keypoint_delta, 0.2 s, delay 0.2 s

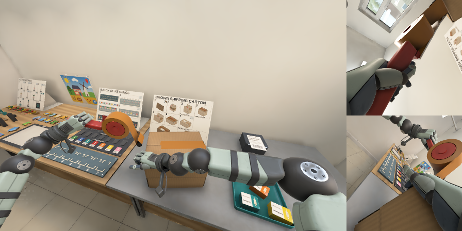R -120 453 298, -32 93 19, -80 -37 46, 0, tips 54 80 67, 19 68 88, 4 71 93, -11 66 89. L -353 271 435, 33 -6 94, -78 54 31, 0, tips 49 -53 86, 17 -30 91, 3 -21 66, -7 -17 63. Base. Head 17 32. Camera 587, 0 53 85, 100 0 0

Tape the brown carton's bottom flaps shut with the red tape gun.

R501504501500500499500500499t500500500i500500500m500500500r500499501 L501499499501500501500500501t494489494i500502498m501501494r501501495 B500500500
